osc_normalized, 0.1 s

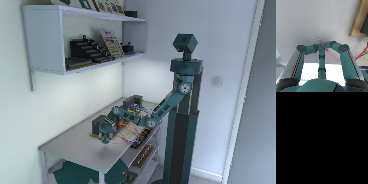R 363 -458 893, 3 -6 -100, -88 46 -6, 3, tips 0 -7 148, 14 8 152, -6 3 151. Base. Camera 1442 230 1671, -88 -37 -30, -39 92 4

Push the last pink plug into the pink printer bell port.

[-0.011, -0.003, -0.054, -0.004, -0.004, -0.056, 0.96, 0.000, 0.000, 0.000, 0.000, 0.000, 0.000, 0.000, 0.000, 0.000, 0.000, 0.000, 0.000]
